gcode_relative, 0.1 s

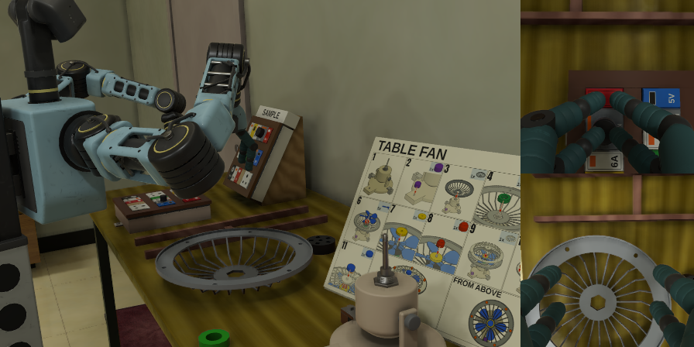R 306 -283 211, 7 25 -97, 96 -26 0, 77, tips 19 -47 131, 19 47 131, -19 48 132, -19 -47 131. L 416 54 99, -11 -39 -92, -96 27 0, 3, tips 19 9 131, 19 -9 131, -19 -10 133, -19 10 132. Base. Camera -400 -1302 481, 60 77 -23, 78 -63 -6

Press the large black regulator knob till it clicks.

T1 G91 G1 X-1.2 Y0.2 Z0.5 A0.0 B0.0 C0.0 S78.0
T2 G91 G1 X-18.5 Y1.5 Z-0.8 A0.0 B0.0 C0.0 S2.8
T2 M100 (middle) 0.0 0.3 -1.0
